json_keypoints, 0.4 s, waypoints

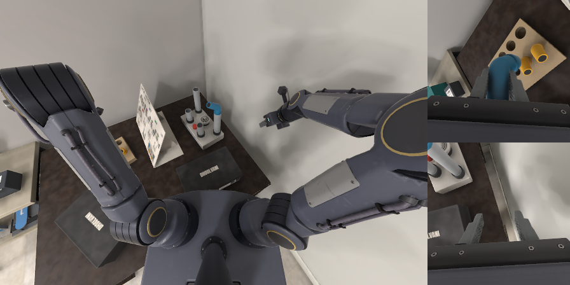R 451 -246 337, 40 13 -91, 30 -95 0, 53. L 422 583 272, 28 52 -80, -22 -78 -59, 31. Base. Head 0 59. Camera 40 1 848, 52 0 -86, 0 -100 0
{"right": {"points": [402.8, -261.4, 445.3, 440.4, -211.5, 336.6, 462.3, -280.8, 336.7]}, "left": {"points": [388.8, 520.1, 368.6, 416.8, 563.0, 257.1, 428.0, 603.1, 287.1]}, "base": [0.0, 0.0, 0.000], "head": [0.001, 1.027]}

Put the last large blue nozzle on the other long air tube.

{"right": {"points": [402.6, -261.6, 445.4, 440.2, -211.6, 336.7, 462.2, -280.9, 336.8]}, "left": {"points": [456.9, 425.6, 436.8, 503.2, 468.6, 334.3, 512.2, 482.3, 346.1]}, "base": [0.2, 0.0, 0.000]}
